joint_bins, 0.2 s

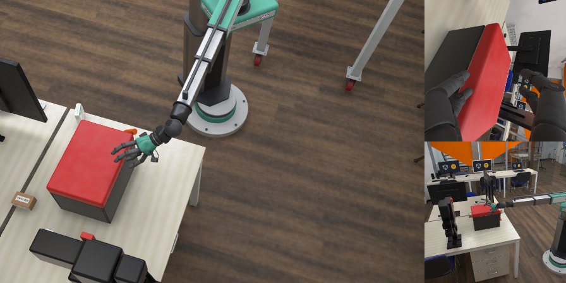R joints 48 165 218 -55 -52 67, 613 -859 305, -7 -89 -45, -3 -45 89, 90, tips 18 -53 147, 18 53 147, -18 53 147, -18 -53 147. Torso joints 835. Camera 1408 -1009 1870, -39 29 -87, 48 87 7

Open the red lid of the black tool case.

128 128 128 128 128 128 182 128 128 128 128 128 128 128 128 128 128 128 128 112
